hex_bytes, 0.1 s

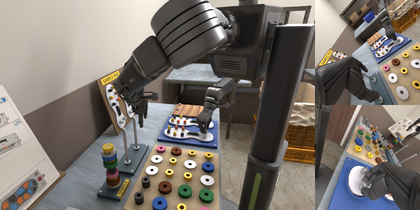R 232 530 857, 0 100 0, -67 0 -74, 11, tips 11 25 104, 20 49 105, 5 48 105, -8 35 48, -18 34 43. L -64 334 631, 0 100 0, -14 0 -99, 38, tips 13 -5 104, 12 -73 105, 5 -36 63, -9 -33 55, -18 -33 50. Base. Camera 572, -1 40 92, 100 3 0

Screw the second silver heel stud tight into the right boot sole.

8008008007FF7FE961FFF80080080080080080080080080080080080080080080080080080080080080088F800800800800800800800800800800800800800800800800800800
